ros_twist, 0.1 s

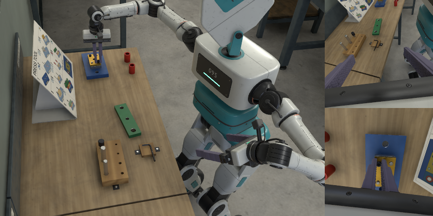R 348 -610 63, 0 0 -100, 91 -40 0, 12. L 361 277 280, 9 -82 -57, -100 -5 -7, 128. Base. Camera 1033 856 1220, -45 -59 -68, -83 56 6

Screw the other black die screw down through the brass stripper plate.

right_twist: {linear: {x: 0.000, y: 0.000, z: 0.000}, angular: {x: 0.00, y: 0.00, z: -2.09}}
right_gripper: {position: 0.000}
left_twist: {linear: {x: 0.000, y: 0.000, z: 0.000}, angular: {x: 0.00, y: 0.00, z: 0.00}}
left_gripper: {position: 0.128}
cmd_vel: {linear: {x: 0.000, y: 0.000}, angular: {z: 0.00}}
